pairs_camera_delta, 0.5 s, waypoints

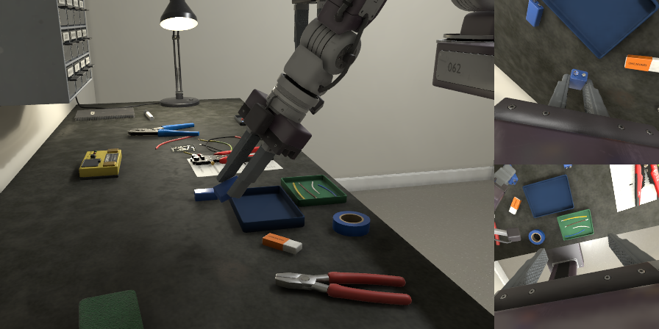R 121 -204 851, 1 95 31, -20 -30 93, 110. L -25 30 729, -55 77 32, 51 61 -60, 25. Camera 344, -1 -95 -31

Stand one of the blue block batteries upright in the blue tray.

R: rotation rx=+0.1 ry=+0.0 rz=+0.1 | L: position x=+28 y=-21 z=+24 rotation rx=+26.2 ry=-11.8 rz=-19.5 grip=-25
